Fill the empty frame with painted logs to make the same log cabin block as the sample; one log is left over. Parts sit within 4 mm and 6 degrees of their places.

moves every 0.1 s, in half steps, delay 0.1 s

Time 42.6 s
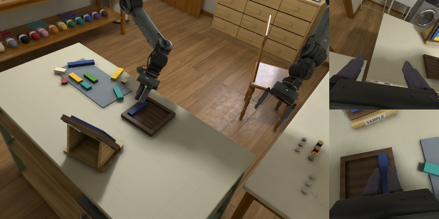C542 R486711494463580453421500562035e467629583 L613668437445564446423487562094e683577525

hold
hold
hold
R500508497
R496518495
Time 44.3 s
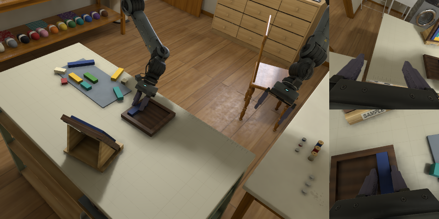C542 R484721491463580452421500561035e470630580 L613668437445564446423487562094e683577525

R500500500
hold
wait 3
R500490500
R500476500
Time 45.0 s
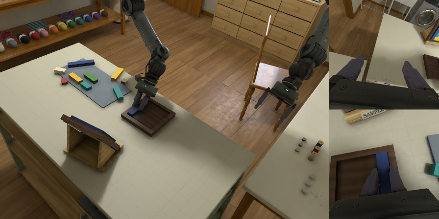C542 R484720491463580452421500561028e469630580 L613668437445564446423487562094e683577525

R500454500
R500442500
R498464499
R500496497
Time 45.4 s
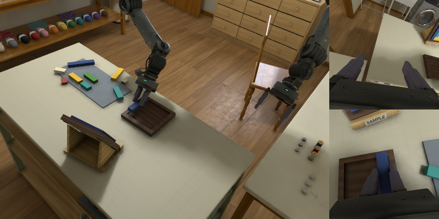C542 R484710491463580452421500561028e466629582 L613668437445564446423487562094e683577525

R500514497
R500520500
R500514500
hold
